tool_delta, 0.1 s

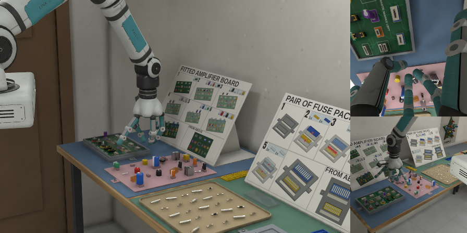R -89 588 1806, -1 100 0, 85 1 -52, 19, tips 0 -17 146, 110 -36 132, 10 14 147, -10 14 147, -112 -36 130. Base. Camera 650, 0 27 96, 100 0 0

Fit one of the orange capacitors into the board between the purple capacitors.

R499569501499499478500t500500500i503499497m500500500r500500500l499499499 B500500500
